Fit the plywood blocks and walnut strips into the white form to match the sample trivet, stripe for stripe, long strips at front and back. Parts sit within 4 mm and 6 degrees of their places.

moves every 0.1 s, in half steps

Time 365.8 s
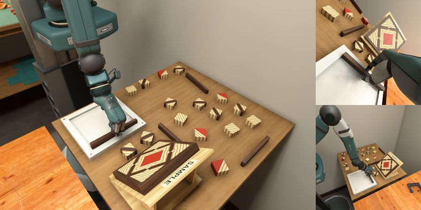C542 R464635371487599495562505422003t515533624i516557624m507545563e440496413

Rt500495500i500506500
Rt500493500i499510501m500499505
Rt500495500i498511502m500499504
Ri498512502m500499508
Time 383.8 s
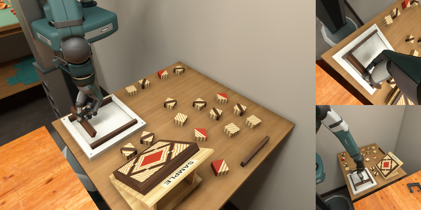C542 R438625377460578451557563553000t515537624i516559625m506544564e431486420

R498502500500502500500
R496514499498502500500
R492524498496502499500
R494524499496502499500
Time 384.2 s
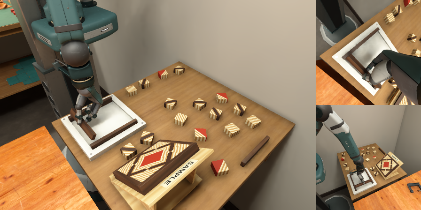C542 R437628377460577450558563551001t515536624i516559625m506545563e431488418

R498518500
R503508496
R505504495
R503504496496500499500
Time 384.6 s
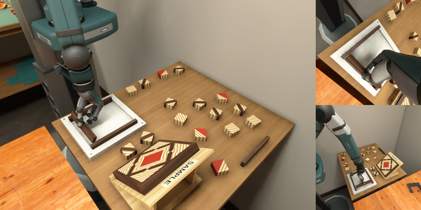C542 R438631376460577450559563550001t515536624i516559625m506545563e432490416

R500508500495500497500
R500514502493500496500
R499518504495500497500
R499520504496500499500
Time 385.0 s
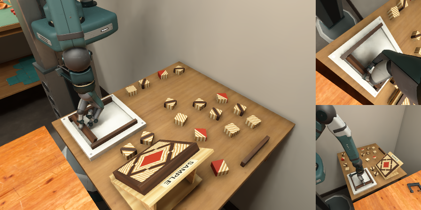C542 R437634376462575447560564547001t515536624i516559625m506545563e432491415

R498518502t501506499i501493498
R498508500500496500500t500502499i500498499
R498498500500492502500t500499500i500501500
R498494500502496502500t500497500i500503500
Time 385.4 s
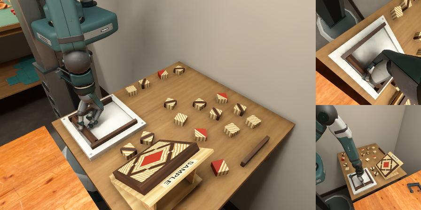C542 R437635376463575445558565549003t515535624i516561625m506545563e433492413

R496494497506502501500t500495500i500505500
R495496493508506502500t501493500i500506500m500498504
R494498491510508502500i499504500m500499504
R494498491509508504500m500500506
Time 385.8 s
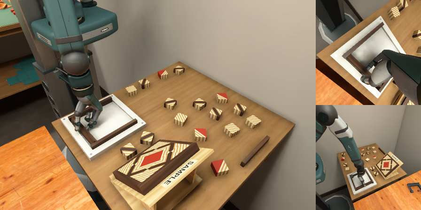C542 R436634375459577451559563550012t515528624i515566625m506544566e432493413

R494498491509508504500m500500503
R494498491509506504500m500498505
R491500492508506502500m500498504
R495500495m500499504
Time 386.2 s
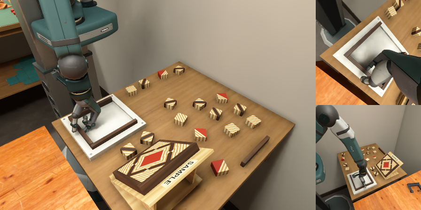C542 R434634373456579458561561551011t515528624i515567625m506542571e431494411

hold
hold
R498500500500500500500i500499501m500501501
R500500500m500501501
R504498503m500501501
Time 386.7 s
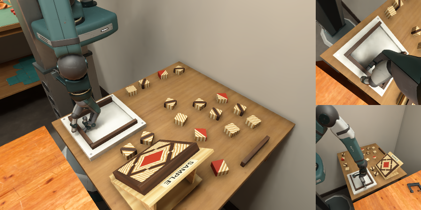C542 R434634373456579458561561551012t515528624i515567626m506543573e431494411

R507494506m500501501
R509478504
R518462502498502500500t500499500i500501499
R548458496495510497500
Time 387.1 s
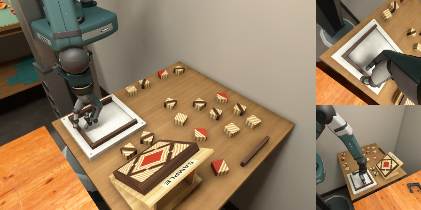C542 R438628374455579458562561549013t515527624i515567625m506543574e431491414

R582464488489518494500
R608472483488524489500
R618480482488528487500
R620486482489530485500
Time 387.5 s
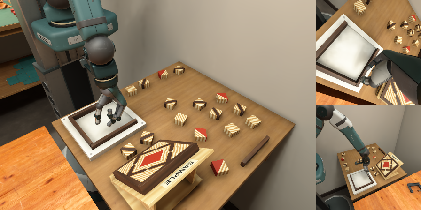C542 R460623371454579460574559532014t515527624i515567625m506544574e439489420

R622492482490532481500
R624494483492534480500
R624494483494534480500
R624494481495536476500
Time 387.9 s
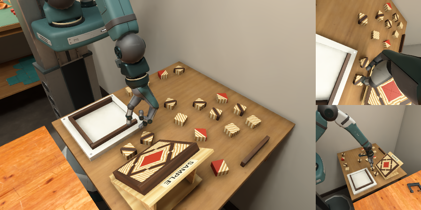C542 R482622367455583466585551512014t515527624i515567625m506544574e448493421

R624496483497538475500
R624498483497538475500
R623500480499538473500
R623502480502540472500
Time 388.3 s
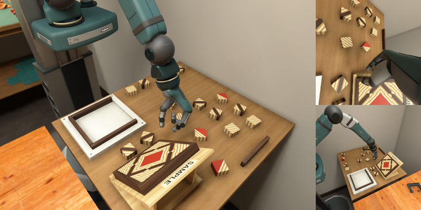C542 R511621363464591478593533484014t515527624i515567625m506544574e457500421

R623502480502540470500
R621502480505540468500
R619504480506540469500
R618506482509540467500
